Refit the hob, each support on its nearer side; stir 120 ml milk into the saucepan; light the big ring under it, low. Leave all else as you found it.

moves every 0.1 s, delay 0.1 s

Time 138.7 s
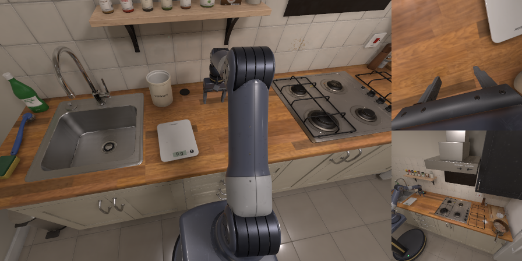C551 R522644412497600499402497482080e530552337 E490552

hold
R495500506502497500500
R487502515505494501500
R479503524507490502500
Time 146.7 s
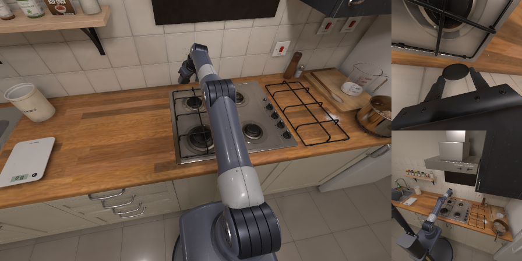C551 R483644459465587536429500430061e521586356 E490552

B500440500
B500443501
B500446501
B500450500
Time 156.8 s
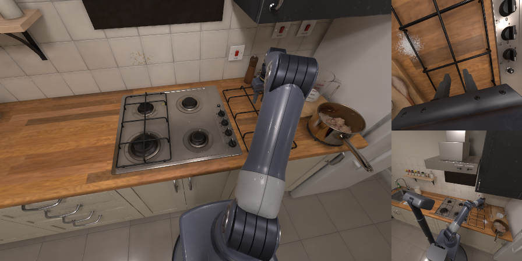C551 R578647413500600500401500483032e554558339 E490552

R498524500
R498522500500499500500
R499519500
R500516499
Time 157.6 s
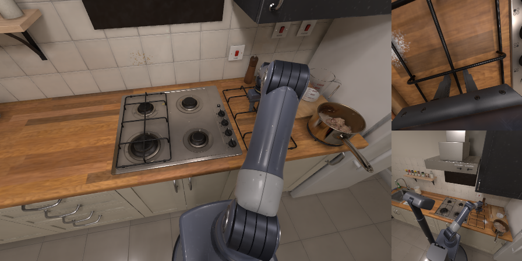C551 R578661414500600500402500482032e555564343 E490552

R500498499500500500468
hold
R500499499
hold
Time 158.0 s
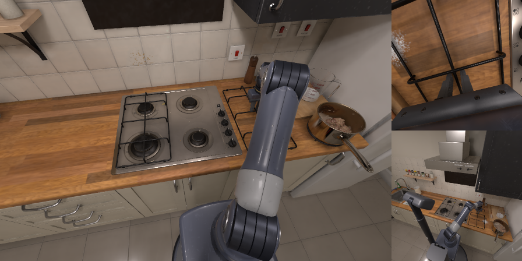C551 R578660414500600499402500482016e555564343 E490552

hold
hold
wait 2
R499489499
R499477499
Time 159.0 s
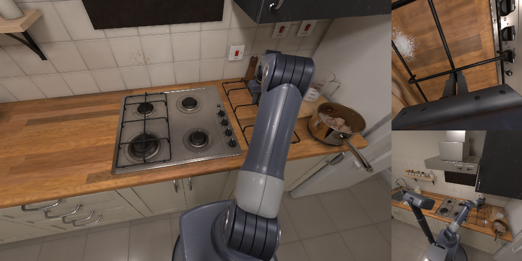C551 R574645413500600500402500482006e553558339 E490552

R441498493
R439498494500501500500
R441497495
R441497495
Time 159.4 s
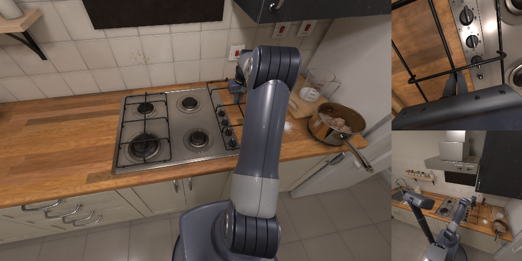C551 R545645410501600500401501484006e538550335 E490552

R441498496
R441498496
R441498496
R441498496499499501500
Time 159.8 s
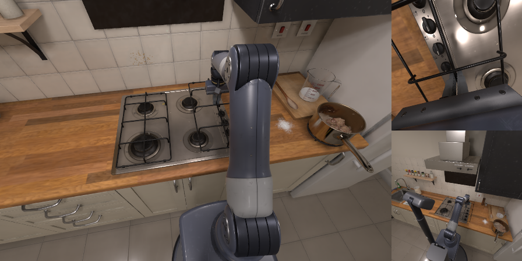C551 R519645409501600500401501484006e526550334 E490552

R445498497
R451498497
R465497497
R478497498
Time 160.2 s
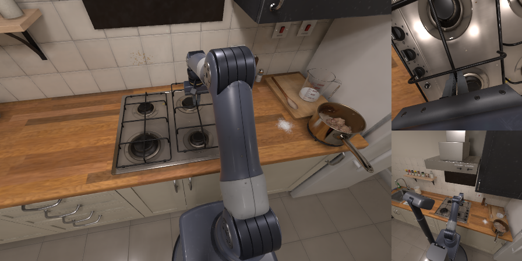C551 R498645408500600499401500483006e517552334 E490552

R490498499
R498498499
hold
hold
R501497499
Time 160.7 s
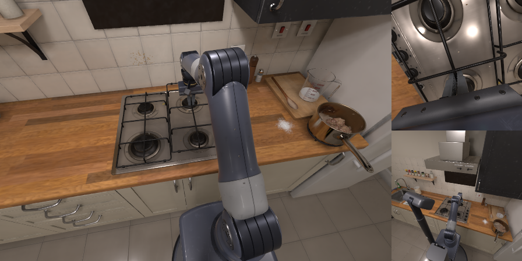C551 R495645408500600499401500483006e515552334 E490552

hold
R502497499
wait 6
R501505499499500499500
R502514499
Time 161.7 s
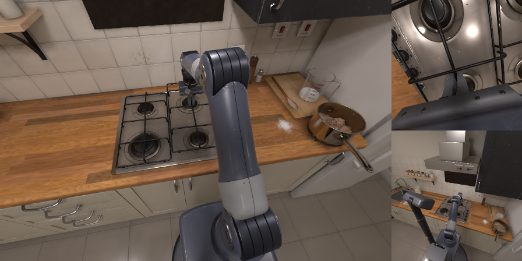C551 R495645408500600499401500483006e515552334 E490552

R502519499499499499500
R503518498
R502514498
R501512498
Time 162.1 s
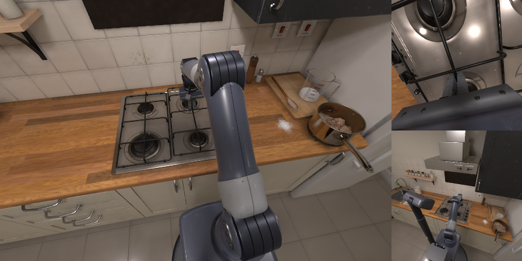C551 R496654408501600498402501482006e514556338 E490552

R501509499
R501505499
R501503499
R500503499
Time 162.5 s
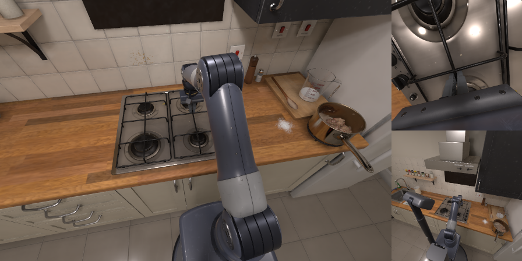C551 R496659408501600498402501482006e514558339 E490552

R500501499
hold
hold
R501498499
hold
hold
hold
R501497499
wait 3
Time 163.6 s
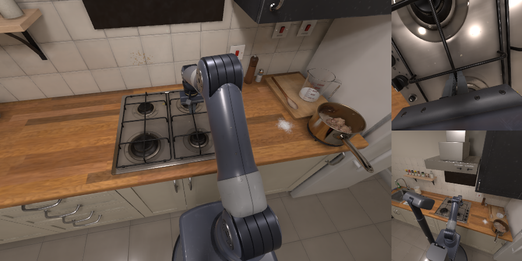C551 R496660408501600498402501482006e514558339 E490552

R500499499500500500525
hold
hold
hold
hold
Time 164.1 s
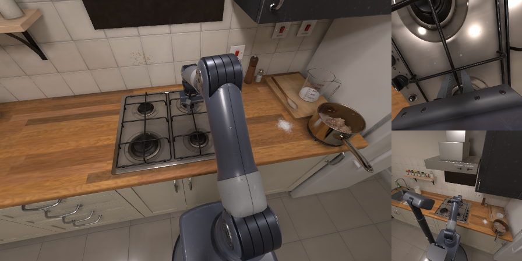C551 R495659408501600498402501482031e514558339 E490552

hold
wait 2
R501489499
R501479499500500500513
R501472499
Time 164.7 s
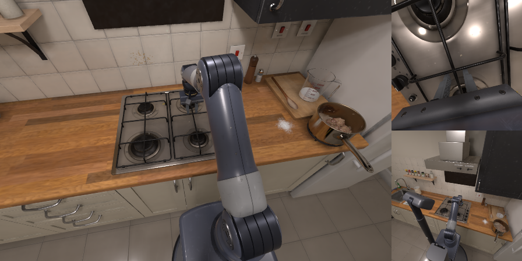C551 R495658408502600498402501482031e514557339 E490552

R501471499
R501475499
R501483499
R501491499
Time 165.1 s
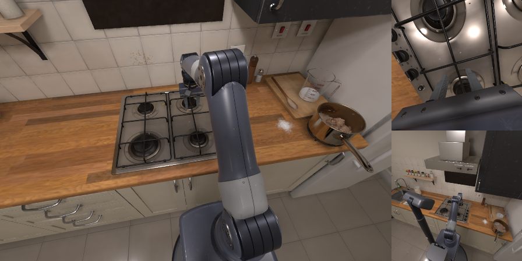C551 R496647408502600498402501482044e515553335 E490552

hold
hold
R500499499
B500494500
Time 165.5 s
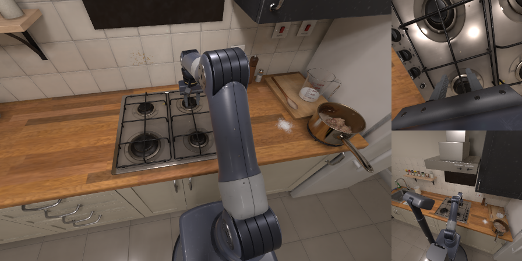C551 R496644408502600498402501482044e515552335 E490552

B500484500
B499472500
B499462500
B499452500
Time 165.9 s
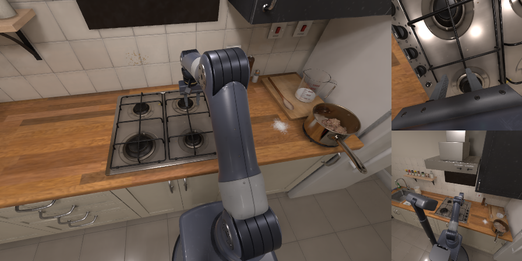C551 R496644408502600498402501482044e516552335 E490552

B499445500
B499440500
B499438500
B499437500
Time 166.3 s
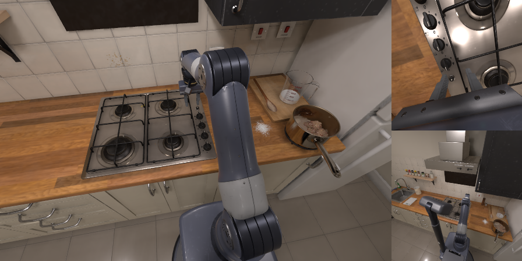C551 R496644408502600498402501482044e515552335 E490552

B499436500
B499439500
B499443500
B499450500
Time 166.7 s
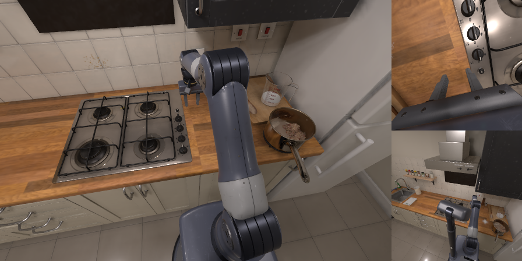C551 R495644408501600498402501482044e515553335 E490552

R500499499 B499459500
B499469500
B500479500
B500491500
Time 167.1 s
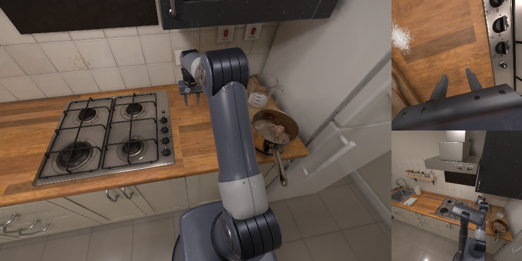C551 R495644408501600498402501482044e514553335 E490552

hold
hold
hold
hold
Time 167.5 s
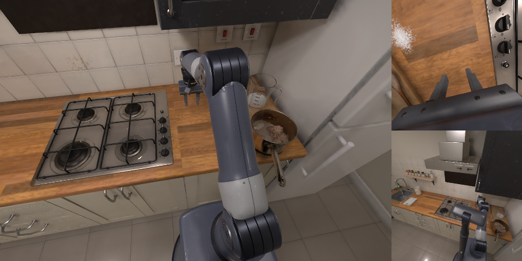C551 R496644408502600498402501482044e515552335 E490552

R508497499500503501500
R515495499501507501500
R524492499502512502500
R531489499502516503500
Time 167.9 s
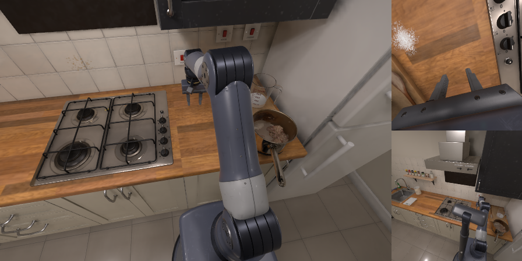C551 R500643408500600499401500490044e517551334 E490552

R541486499502520504500
R548485499503524504500
R552483499504526504500
R555482500505527503500
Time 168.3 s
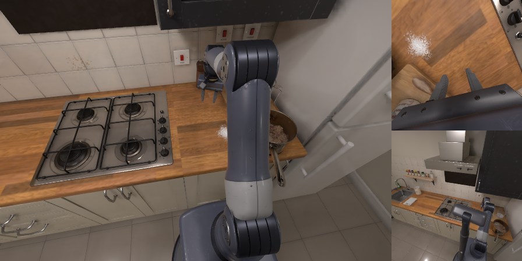C551 R521636408494600505404493528044e529544328 E490552

R556482500505527502500
R555483500505527502500
R556482501506528502500
R557482502506528501500
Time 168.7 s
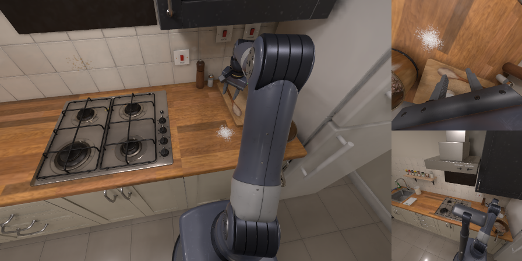C551 R545629409495599516424486564044e539540322 E490552

R558483502506528500500
R558484504506528500500
R556486506505527499500
R555489508505526498500
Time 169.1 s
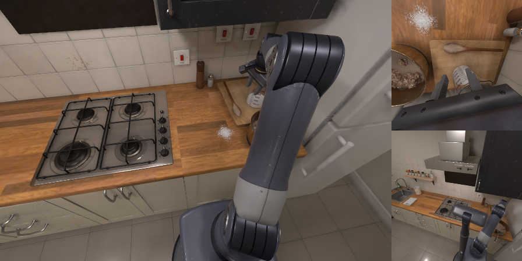C551 R568623410502597524453480586044e545539320 E490552

R548493509505523498500
R542496509504521498500
R534498508503517498500
R528499507503514498500
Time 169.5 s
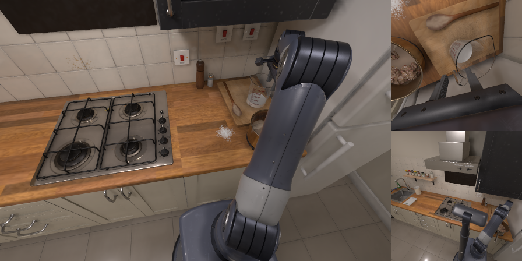C551 R588620415513595527485475596044e552542322 E490552

R521500506502511498500
R517500504502508498500
R514500503502506499500
R511499502501505499500
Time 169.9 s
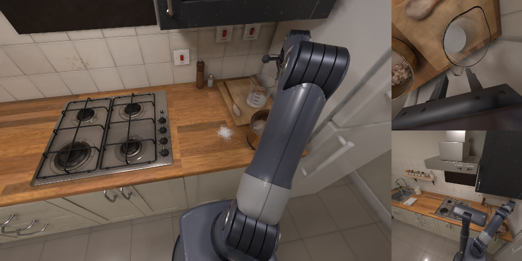C551 R598620418520594528500472596044e556546326 E490552

R505500501
R501499500500501500500
hold
hold
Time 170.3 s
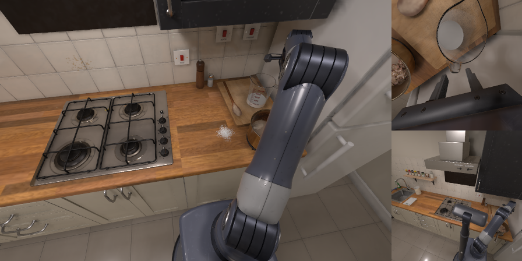C551 R600620418521594527503472596044e556547327 E490552

hold
R499499499
R498499499
R498499499
hold
R499499499
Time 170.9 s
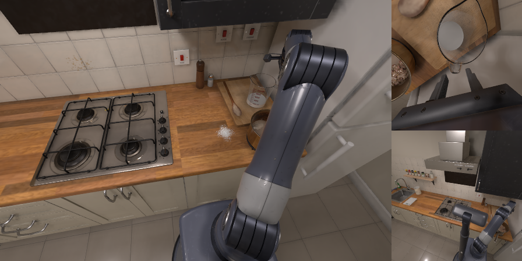C551 R599620418521594527502472596044e556547327 E490552

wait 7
R501500499
hold
hold
hold
R506500496500504499500
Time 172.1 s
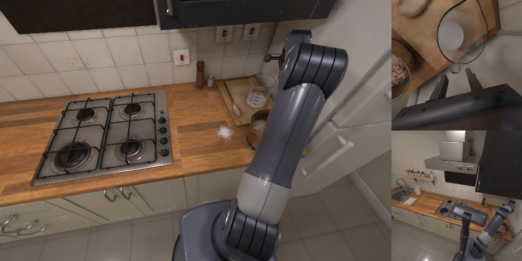C551 R599621418521594527502472596044e556547327 E490552

R513501493500508497500
R519505492499512497500
R521509494498516497500
R516517498494517499500
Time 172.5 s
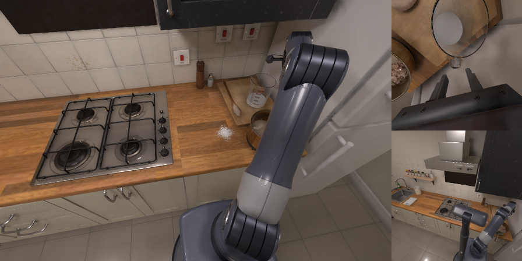C551 R606622416528593523515473595044e558549328 E490552

R508523502491517502500
R499526504489515505500
R494526503489513507500
R492524502492510506500
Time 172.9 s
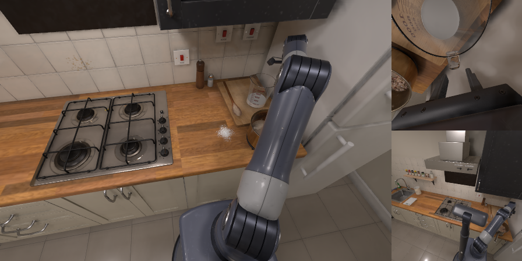C551 R608632417526596502539487591044e561564341 E490552

R492519501494507505500
R493514500495505504500
R495511499497504503500
R498505499499502502500
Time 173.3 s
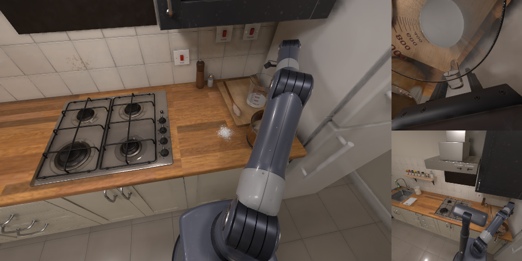C551 R605641418519598490549499587044e563574346 E490552

R499500499500501501460
R500499499500500500460
R500499499500500500460
hold
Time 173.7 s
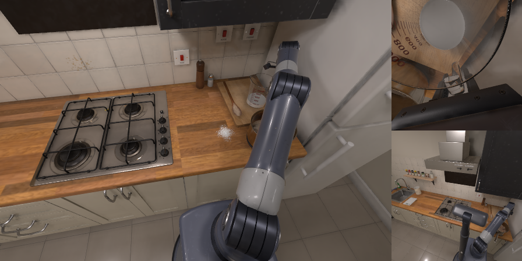C551 R605641418518598490550500587027e563575346 E490552

hold
hold
hold
hold
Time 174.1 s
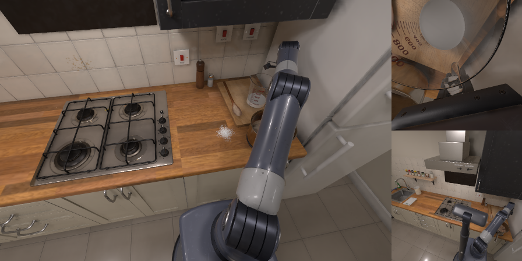C551 R605641418517598489550500586022e563575346 E490552

R500489499
R499480499500498499500
R497479500500492498500
R496484501499486496500
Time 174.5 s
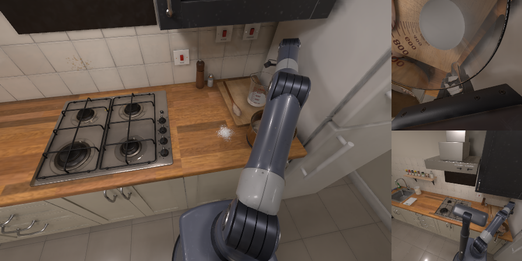C551 R605637418520597489548500588022e562573346 E490552

R495486502498480494500
R493486503498477494500
R493485503499475493500
R493486504500474492500
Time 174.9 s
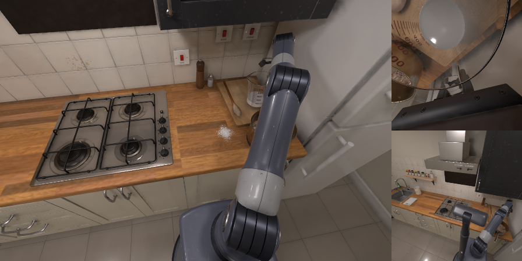C551 R603631419532595494518500598022e556565343 E490552

R492485504501473492500
R492485504501474492500
R492485504502475492500
R491485505503474492500
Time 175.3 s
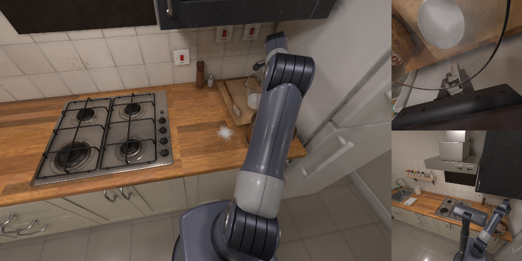C551 R600626421545589510478500598022e551553335 E490552

R490484505504474492500
R490483505504474493500
R490482504505474493500
R490482503506474494500
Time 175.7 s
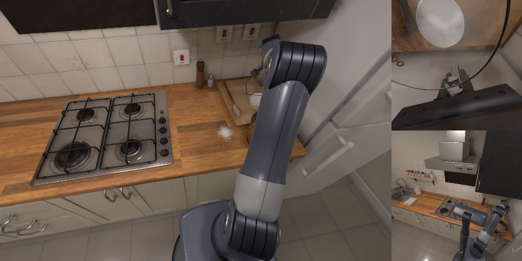C551 R596619424547581535441499581022e548544326 E490552

R490482501506474495500
R489483500506474495500
R489485497507475496500
R489487495507476497500
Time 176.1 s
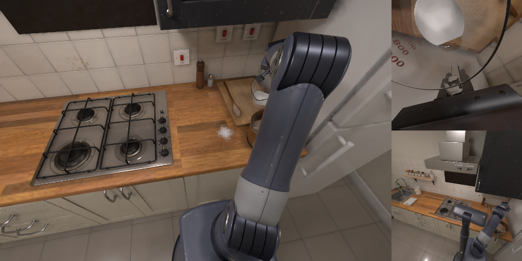C551 R591612425535572560414499551022e547536315 E490552

R491489494506478497500
R492491493505480497500
R492491493505482498500
R492493493505483499500
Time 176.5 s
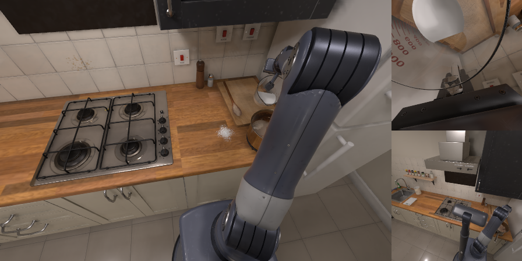C551 R587608423516564575402499521022e549533309 E490552

R493494493505485499500
R495495494504489499500
R496496497502493500500
R497498498500497500500
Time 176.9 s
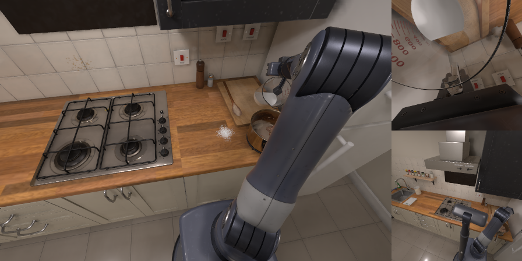C551 R584606421502559581400500502022e551533307 E490552

hold
hold
R500499499
R500498498501500500500
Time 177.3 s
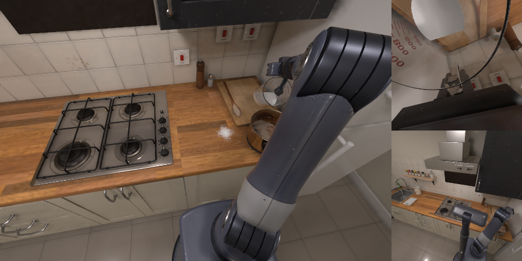C551 R584606421500559581400500501022e551533307 E490552

R499494496504499500500
R499491493508499500500
R500488489512500500500
R500487487514500500500
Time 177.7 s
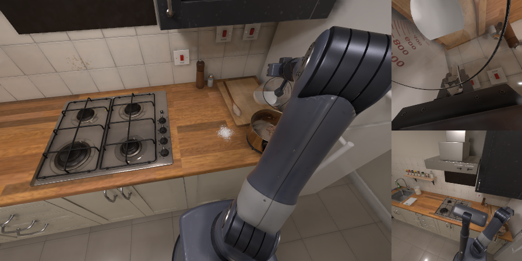C551 R584604419500551586400499500022e550531303 E490552

R500487485515500500500
R500488485515500500500
R501489486513500500500
R501492489510501499500
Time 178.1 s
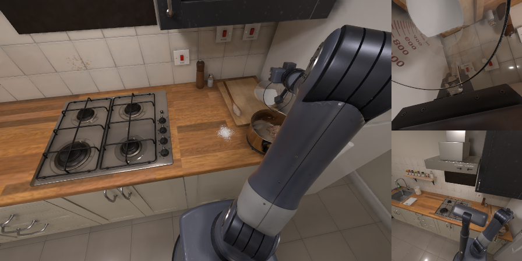C551 R584599413500530595400499500022e550530300 E490552

R500494492508501499500
R499496494506500500500
R499496494504499500500
R500497494504500500500
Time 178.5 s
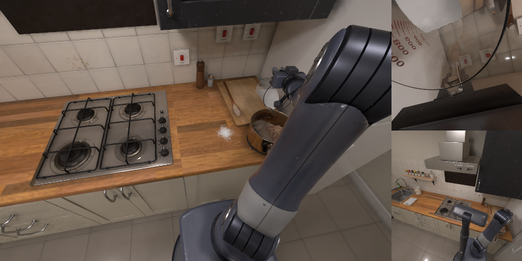C551 R584597410501519598400500501022e551529299 E490552

R500496494505500500500
R500497494505500500500
R500497494505500500500
R500497494505500500500
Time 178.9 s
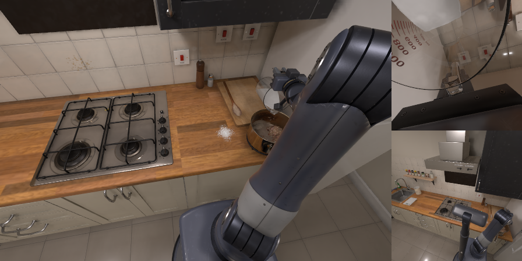C551 R584595407501512599400500501022e551530299 E490552

R500497494504500500500
R500497494504500500500
R499497494505500500500
R500498493505500500500
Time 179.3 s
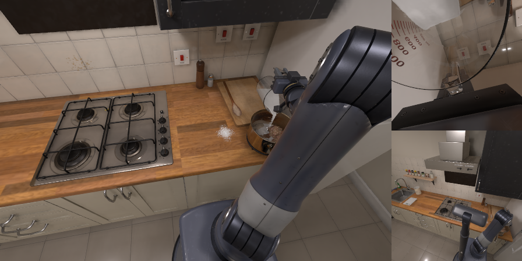C551 R584594405501505600400500501022e552530299 E490552

R500498493505500500500
R500497494505500500500
R500497494504500500500
R500498494504500500500
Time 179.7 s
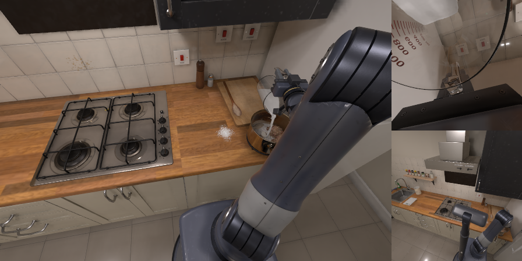C551 R584594402501498600400500501022e553530300 E490552

hold
hold
hold
hold
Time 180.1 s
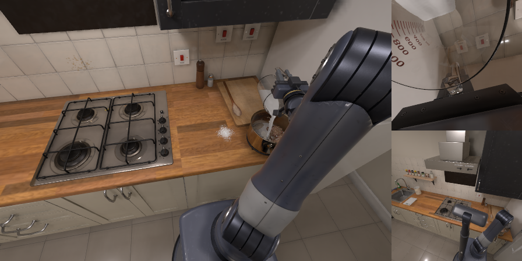C551 R584594401501495600400500501022e554531300 E490552

hold
hold
hold
hold
